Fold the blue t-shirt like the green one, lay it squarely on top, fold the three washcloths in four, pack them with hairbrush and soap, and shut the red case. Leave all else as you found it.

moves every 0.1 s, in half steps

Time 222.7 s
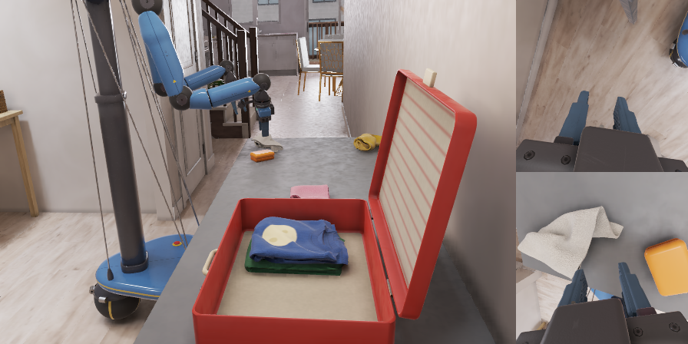C519 R502620732501595532519531407043e424573699 L475617832525597505405526481036e386576803

hold
R496496501496496498488
R491492504489492496500
R484488509482488493500
R480486510480484493500
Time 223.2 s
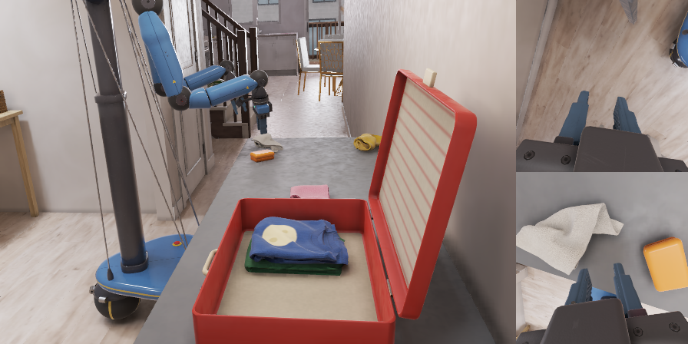C519 R500618733503597522527521406032e422573700 L475617832525597505405526481036e386576803

R480488510478482491500
R481490511478482491500
R481490511477482492500
R483490510477482492500
R484492512478482491500
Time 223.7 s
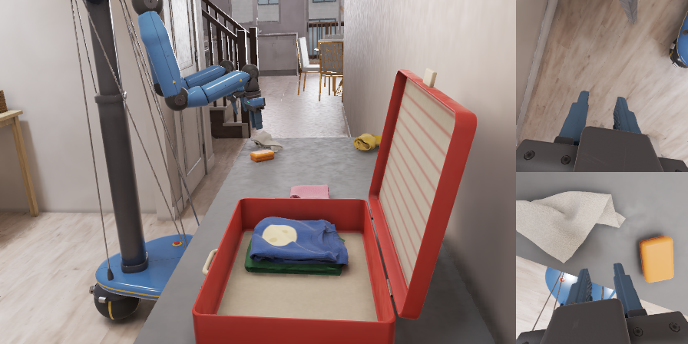C519 R495615736509600502544498410031e419574703 L475617832525597505405526481036e386576803

R484494512478482491500
R484496512477482492500
R485496513477482492500
R486496515478482491500
R488496514478482491500
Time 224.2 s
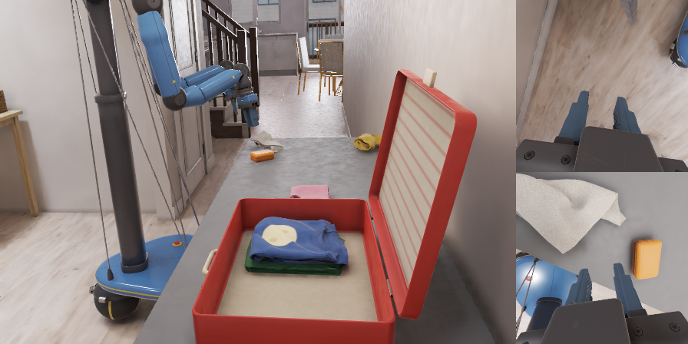C519 R491614739519597483558475422031e416574705 L475617832525597505405526481036e386576803

R487496512478484491500
R488498514478482491500
R489500516482480489500
R490500517487480485500
R491502519491478484500
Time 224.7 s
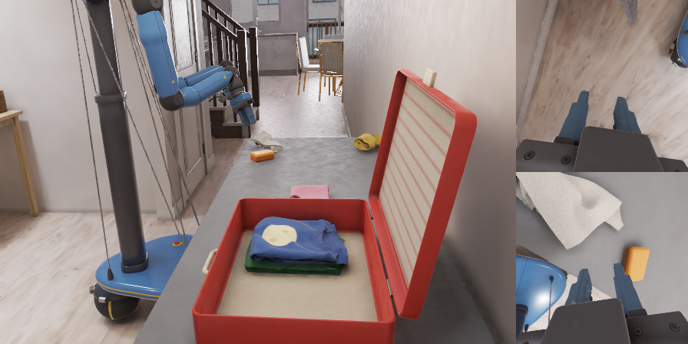C519 R488614744534589471566455440031e413575705 L475617832525597505405526481036e386576803

R491506519491478484500
R493508520490478483500
R493510520490476483500
R492512523491476482500
R492516523493478483500
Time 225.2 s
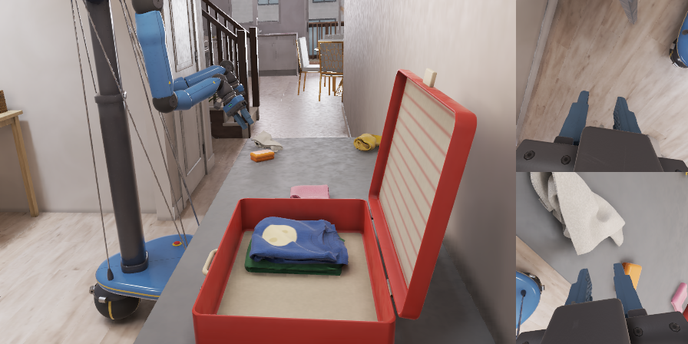C519 R486616750555579473569439460031e407575702 L475617832525597505405526481036e386576803

R494516522491478484500
R494518522490478483500
R493520525490478483500
R493520525491478484500
R495516521493482488500
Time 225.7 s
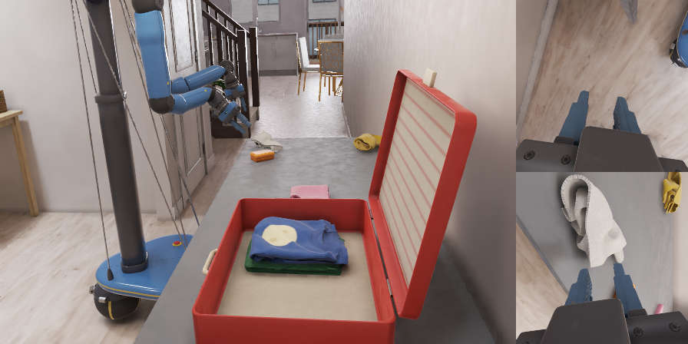C519 R484622756571567480564426481031e404576699 L475617832525597505405526481036e386576803

R497512512496488491500
R498506507498492494500
hold
hold
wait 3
R502498499
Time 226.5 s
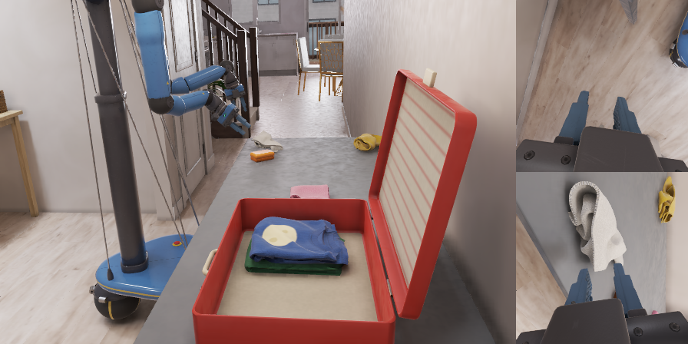C519 R484623758575564482562423485031e404576698 L475617832525597505405526481036e386576803

hold
hold
R499500498
hold
R500500500500502500500
R501508502499504498500
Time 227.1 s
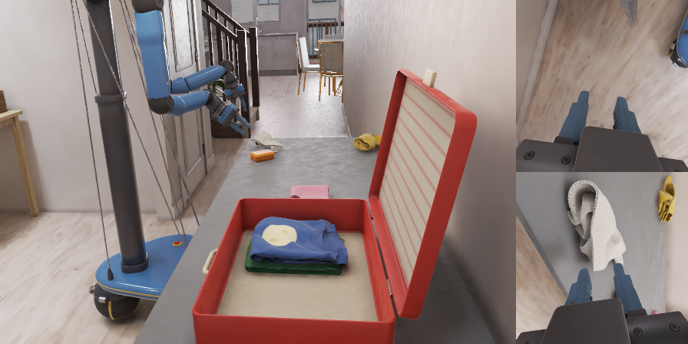C519 R484623757574564482562423484031e404576698 L475617832525597505405526481036e386576803

R503518500498506494500
R508526497497512490500
R512530496495516486500
R514526495495516486500
R515518494495516486500
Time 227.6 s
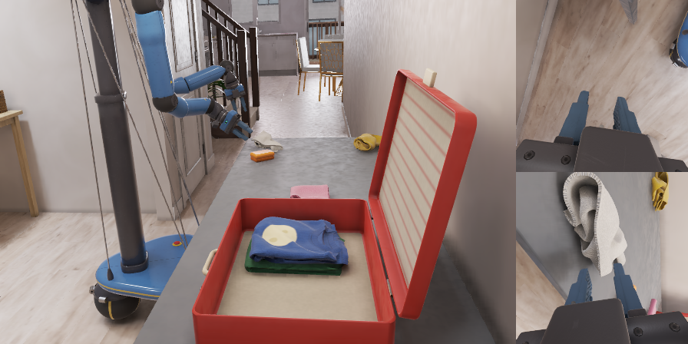C519 R487630757578556471552417481031e407575705 L475617832525597505405526481036e386576803

R518510494494514489500
R518504494497510492500
R523500491
R526498488
R523498488
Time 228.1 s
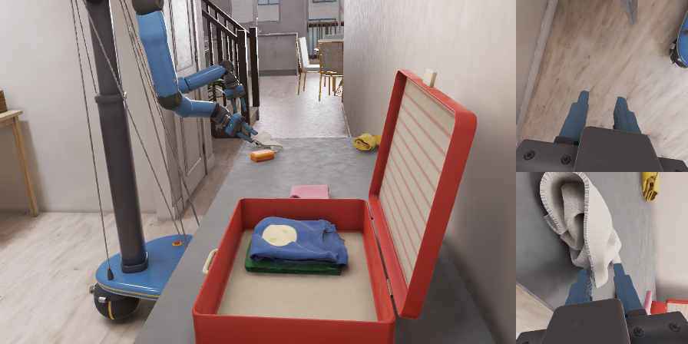C519 R493631754578550463545413479031e410574710 L475617832525597505405526481036e386576803

R517498490
R509500496
hold
hold
hold
hold
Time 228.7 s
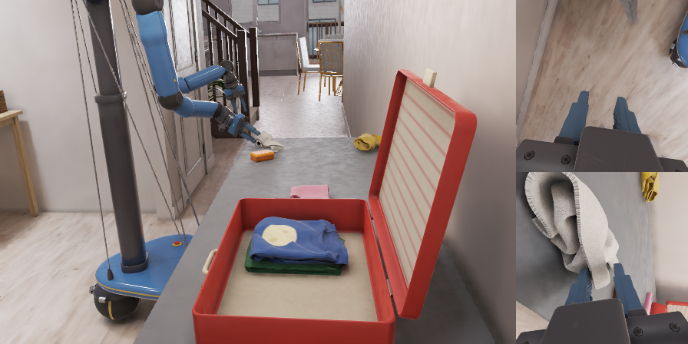C519 R495631753578550463546413479031e411574710 L475617832525597505405526481036e386576803

R499498498500500500468
hold
R500500500
hold
hold
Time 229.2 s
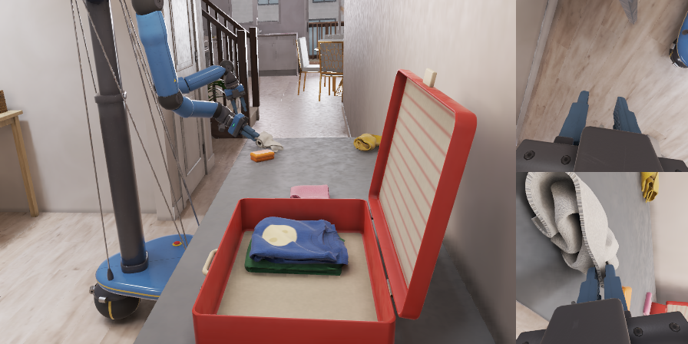C519 R495631753578550463546413479005e411574710 L475617832525597505405526481036e386576803

hold
hold
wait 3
R504484499501496502500
R510468500502492503500
R514454499502490506500
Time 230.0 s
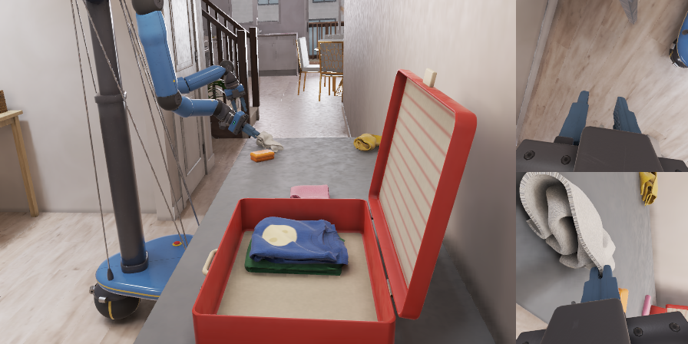C519 R496627753579552466548414480003e410575708 L475617832525597505405526481036e386576803

R519440499503486508500
R520434500503484508500
R522434499503484508500
R523434498502484506500
R524434495501484504500
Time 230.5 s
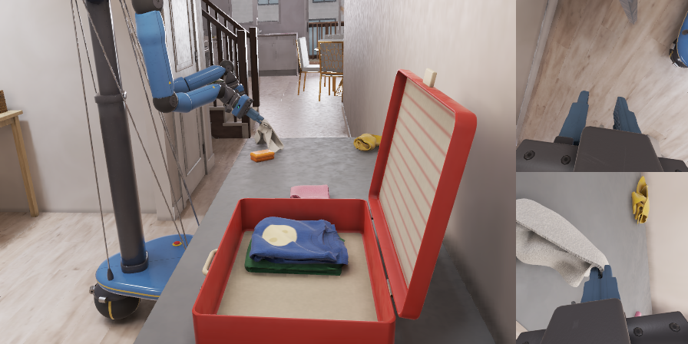C519 R502610753578558479557419485003e407575702 L475617832525597505405526481036e386576803

R524436495501486504500
R524436495501486504500
R524434495501484504500
R524434495501484504500
R521434495501486504500
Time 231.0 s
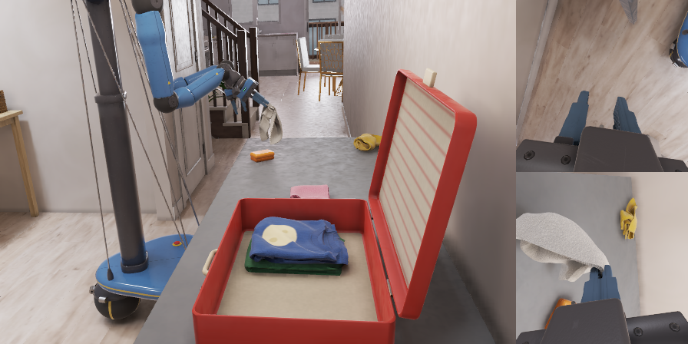C519 R508592751578562492562422493003e408575701 L475617832525597505405526481036e386576803

R518434494499486506500
R517434493500486503500
R514432492500488500500
R512432493500490500500
R511432494500490500500
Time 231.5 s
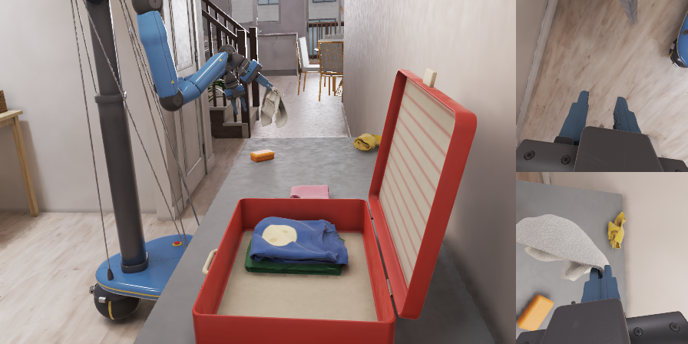C519 R513573750577564502564423501003e414575705 L475617832525597505405526481036e386576803

R511430494500490500500
R511430494500490500500
R508432494498490501500
R505434494498490501500
R505444494500492500500
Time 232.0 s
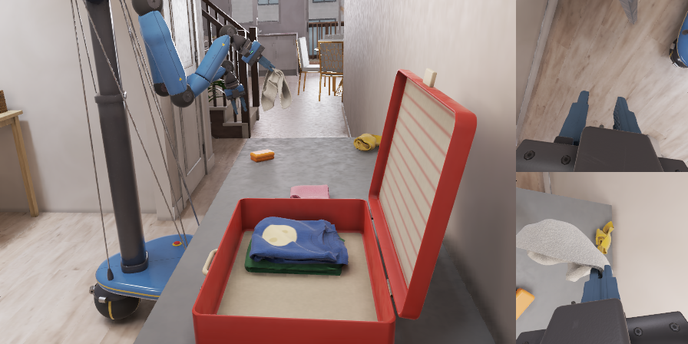C519 R515554748576564509564424507003e424572710 L475617832525597505405526481036e386576803

R502460496500494500500
R500478497
hold
hold
hold
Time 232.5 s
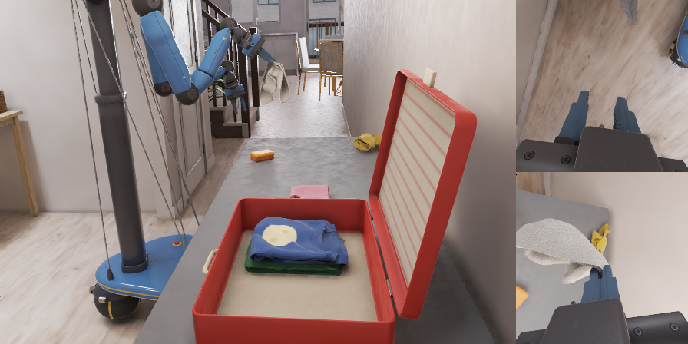C519 R516548747576564511564424509003e427571712 L475617832525597505405526481036e386576803

hold
hold
R498500501
hold
R500500500
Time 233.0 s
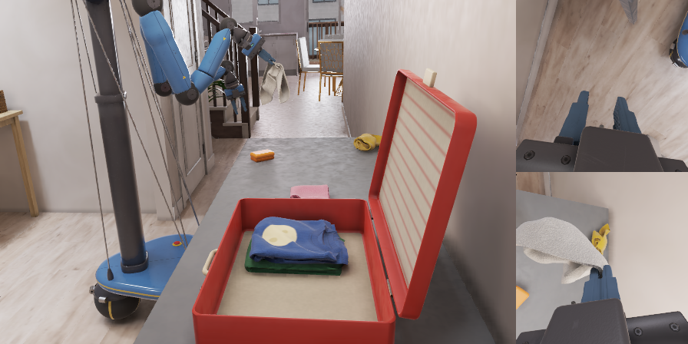C519 R516548747576564511564424509003e427571712 L475617832525597505405526481036e386576803

hold
hold
hold
hold
hold
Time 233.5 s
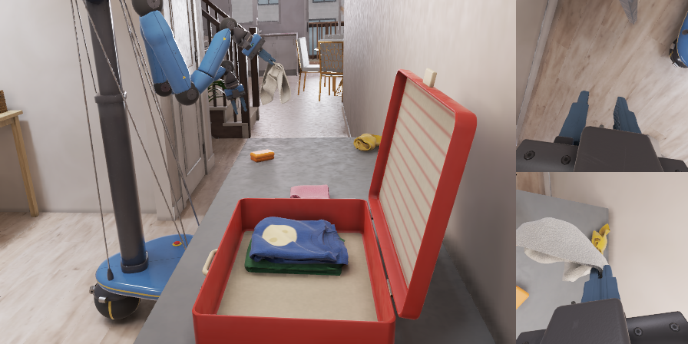C519 R516549747576564511564424509003e427571712 L475617832525597505405526481036e386576803

hold
hold
hold
hold
hold
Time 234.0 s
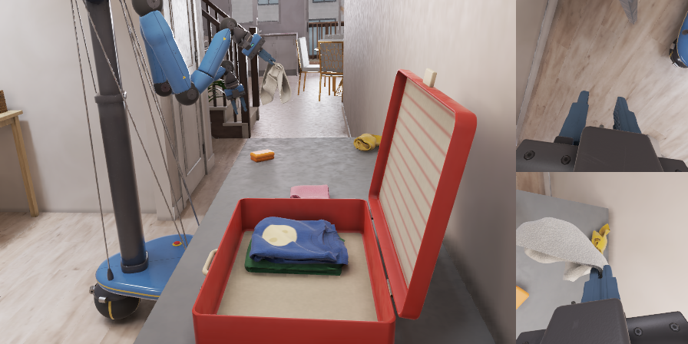C519 R516549747576564511564424509003e427571712 L475617832525597505405526481036e386576803

hold
hold
hold
R500498500499502498500 L503494498494500499494
R500496500499506498500 L506490495486498498500
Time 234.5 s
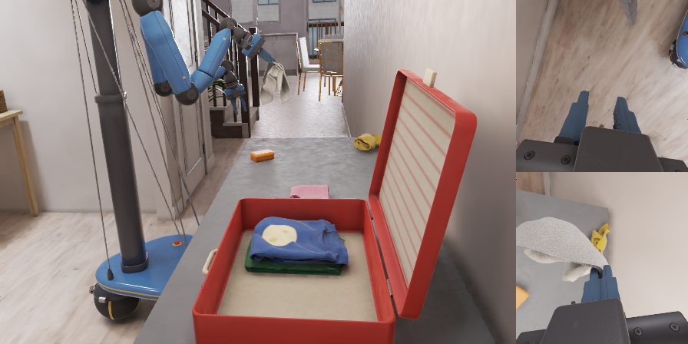C519 R516548747576564510564423509003e427571712 L475617832525597503405526481036e387576803

R500494503500512500500 L510484493478498497500
R500494503500514500500 L512482489473498497500
R498494501500514500500 L514480485470496497500
R500494500500516500500 L514480482470496497500
R500494500500516500500 L515478479470496497500
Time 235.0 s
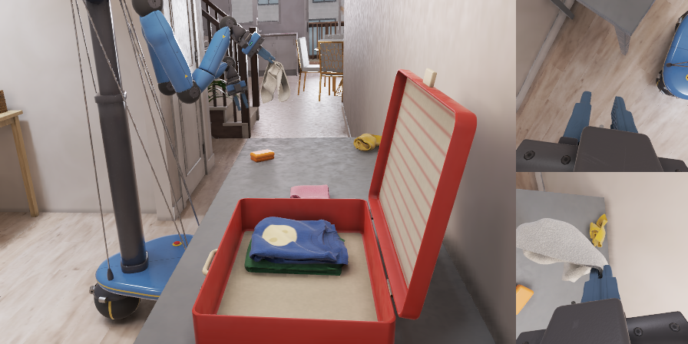C519 R516547748577564500564423500003e429569716 L479612828528594480407522472030e392575806

R500494500500516500500 L515478479469496495500
R500494500500516500500 L515480477469498495500
R500494500500516500500 L517478475472498496500
R500494500500516500500 L515478474472496496500
R500494500500516500500 L515480474469496495500
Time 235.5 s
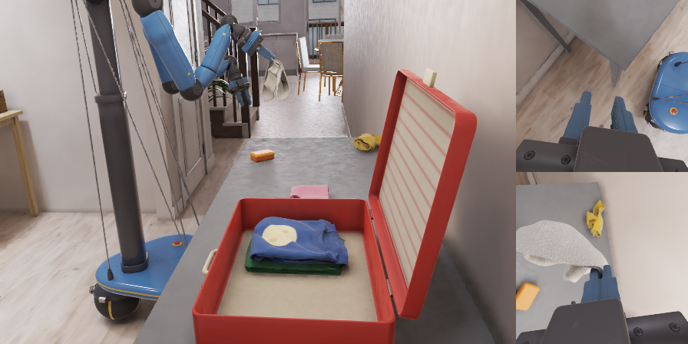C519 R516545748576564488563423491003e431568720 L483606822533583456409517463030e396574809

R499494498500516500500 L517480473469496495500
R499494498500516500500 L517480470470496497500
R498496501501516502500 L516480468470498497500
R498496501503516500500 L516480468469498495500
R499496498502516499500 L519480469469496495500
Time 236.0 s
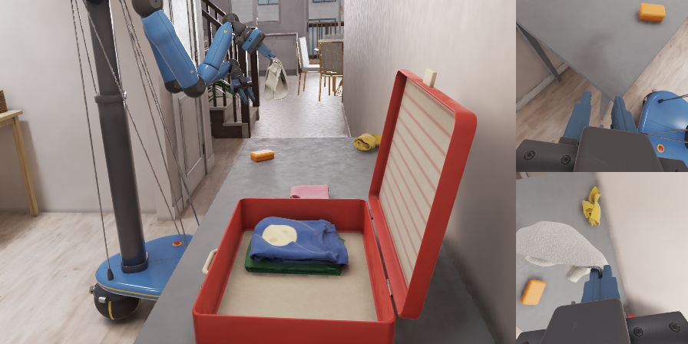C519 R516544748573564477561423480003e433565724 L488600813537566435410508457030e398574811

R499496498500516500500 L519480469472496496500
R499496498500516500500 L518480467472496496500
R499496498500514500500 L518480467471496494500
R499496498500510500500 L518480464473496490500
R500496500500508500500 L519482461475494486500
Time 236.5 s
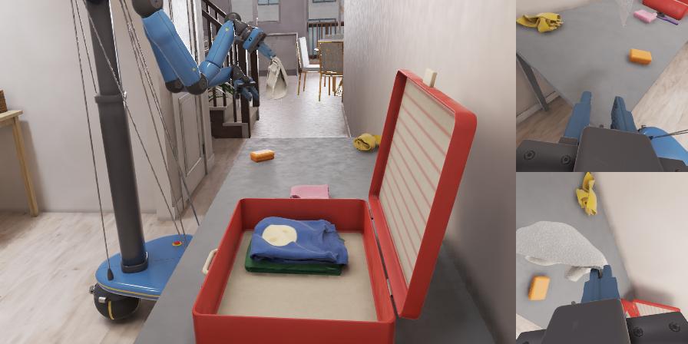C519 R516543747569564467558423473003e435563728 L494595804543544421412500452030e398574811

R500496500500506500500 L521482457474492485500
R500496500500506500500 L522480452475492483500
R499498498502506499500 L521482447475492483500
R499498498502506499500 L520482446475494483500
R500498500500506500500 L522482442475494483500
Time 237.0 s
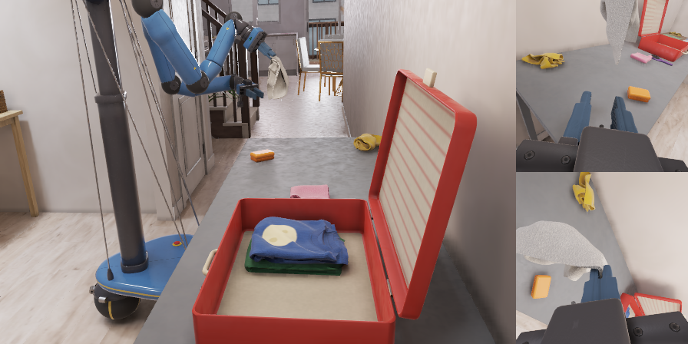C519 R516543747568564464556423469003e436562729 L500590790554516417416501446030e395574807

R501496502500506500500 L521484437475492483500
R500496500500506500500 L520484436475492483500
R499498498500506500500 L519484439477492485500
L516488448481494487500
R498500501500502500500 L511492464486496491500
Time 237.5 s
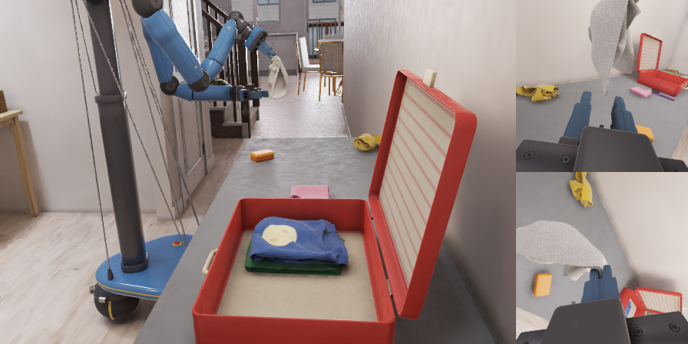C519 R516542747566564460555423467003e437561731 L505586773559490420420500440030e394575804

L507494482
R500498500
hold
L497500500
hold
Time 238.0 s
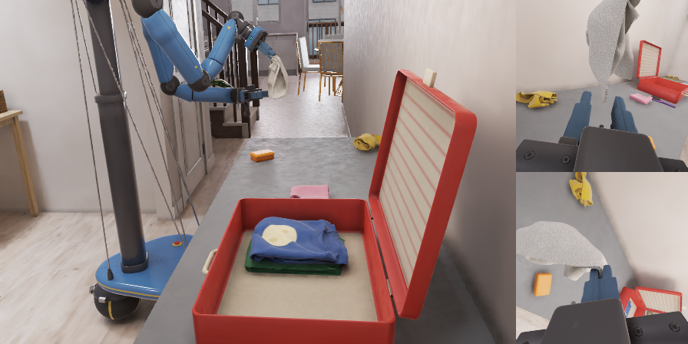C519 R516542747565564460555423467003e437561731 L506585771560486421420500439030e394575804

hold
hold
hold
hold
hold
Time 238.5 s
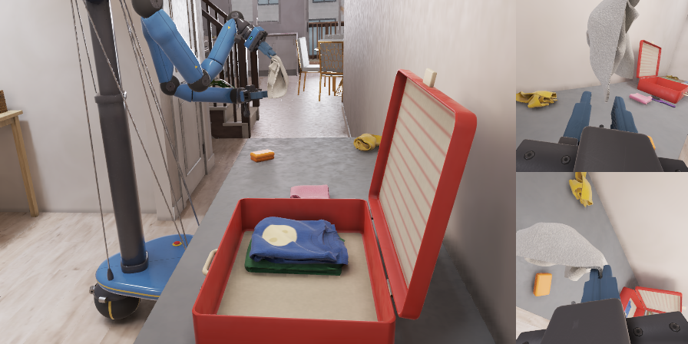C519 R516542747565564460555423467003e437561731 L506585771560487421420500439030e394575804

hold
hold
hold
hold
hold
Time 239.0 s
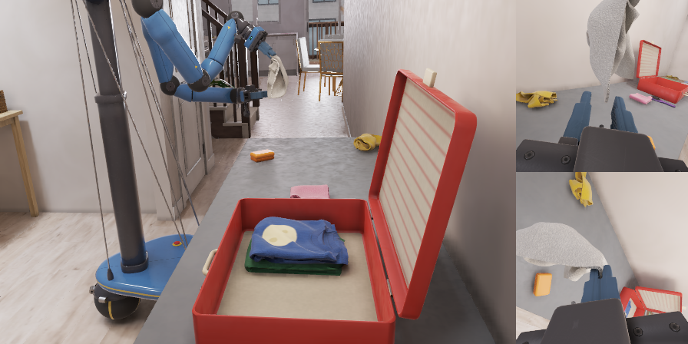C519 R516542747565564460555423467003e437561731 L506585771560487421420500439030e394575804

hold
hold
hold
hold
hold
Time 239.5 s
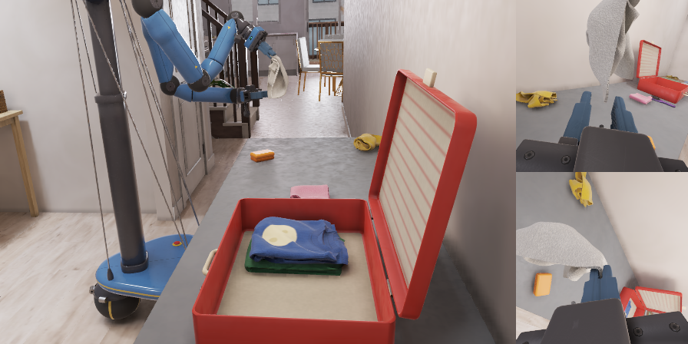C519 R516542747565564460555423467003e437561731 L506585771560487421420500439030e394575804

hold
hold
hold
L500498493
L501498484
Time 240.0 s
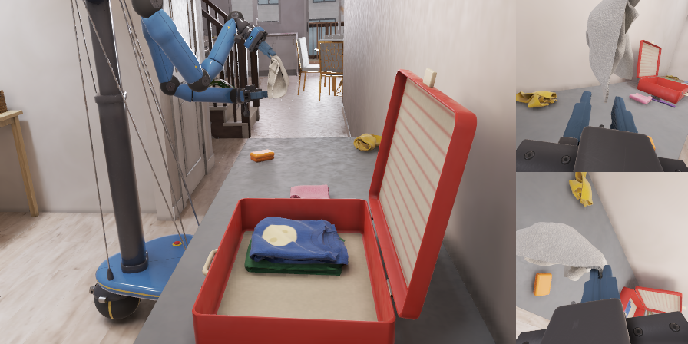C519 R516542747565564460555423467003e437561731 L506585771560487421420500439030e394575803

L501498477499500498500
L503498473
L507498470
L511496472
L517496475
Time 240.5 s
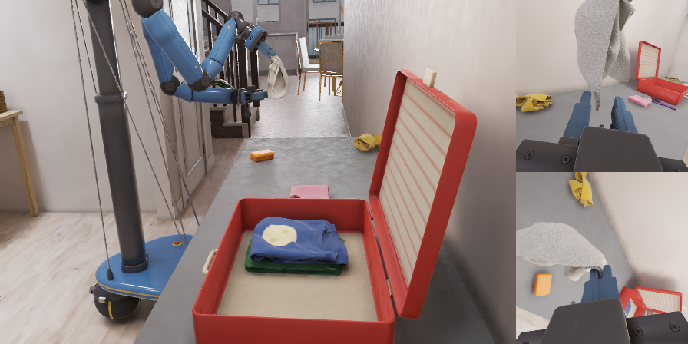C519 R516542747565564460555423467003e437561731 L508585763560486421420500439030e395575802

L521496477
L519494481
L513496488
L508498494
hold
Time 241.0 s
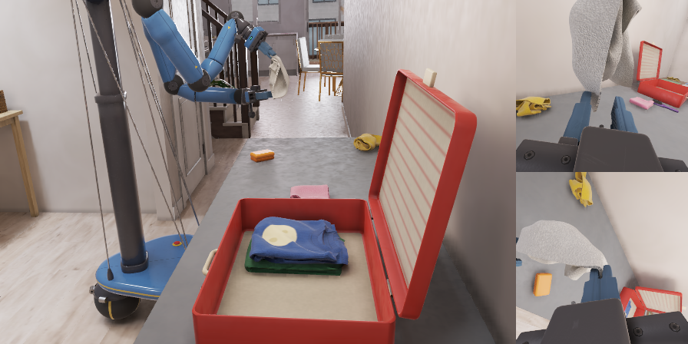C519 R516542747565564460555423467003e437561731 L512584759560486421420500439030e399574802

hold
hold
hold
L499498498500500500470
hold
hold
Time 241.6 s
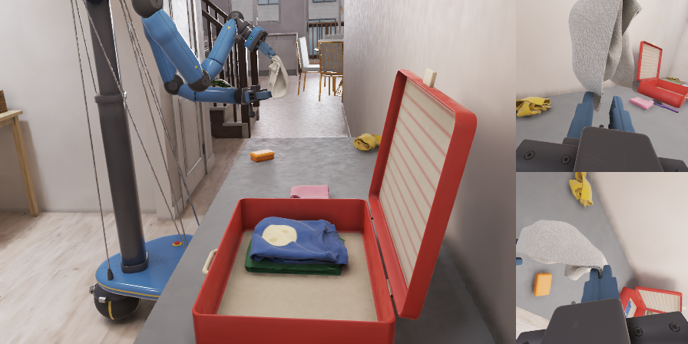C519 R516542747565564460555423467003e437561731 L512584759560486421420500439017e399574802

L498500501
hold
L500500500
hold
hold
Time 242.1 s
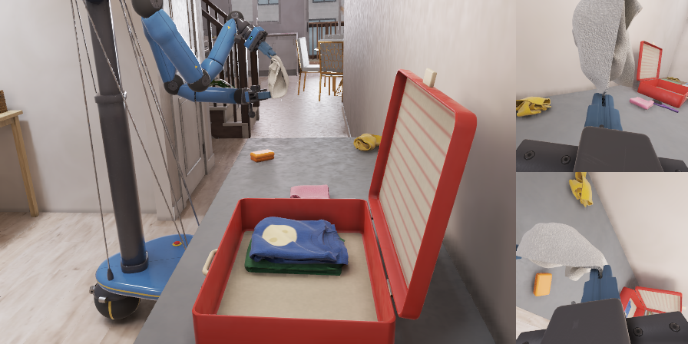C519 R516542747565564460555423467003e437561731 L512584759560486421420500439002e399574802

hold
hold
hold
hold
hold
